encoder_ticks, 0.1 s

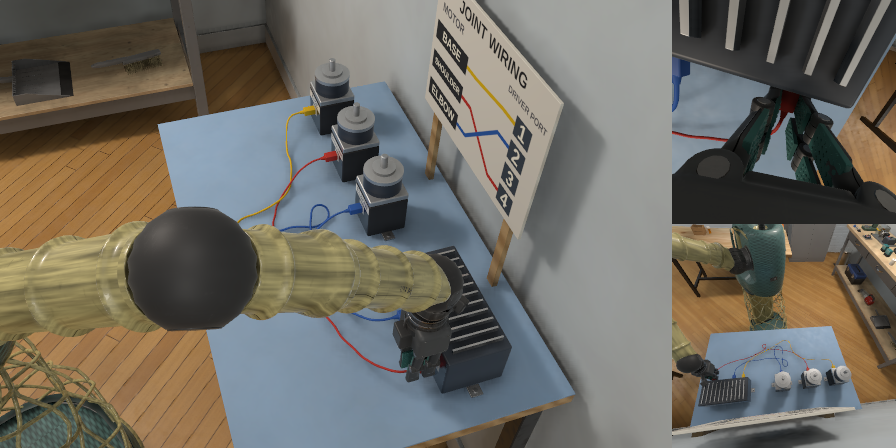R joints 150 48 -10 100 -50 -46 26, 633 -629 65, 0 0 -100, -41 -91 0, 17. Torso joints 641. Camera 104 -985 1113, 46 49 -74, 74 -67 1
3751,2594,1937,3191,1479,1529,2341,17,641

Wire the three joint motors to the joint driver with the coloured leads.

3741,2593,1945,3178,1482,1529,2338,0,641
